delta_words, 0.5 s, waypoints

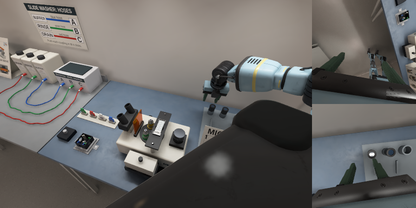R 294 524 577, 5 97 23, 98 0 -22, 50. L -445 247 13, 0 100 0, 85 -1 53, 110. Base. Head -32 44. Camera 653, 0 69 72, 100 0 0

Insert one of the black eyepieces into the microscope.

R right 34 down 28 away 16 tipaway 0 L left 1 down 1 tipaway 0 B500500500 E499500
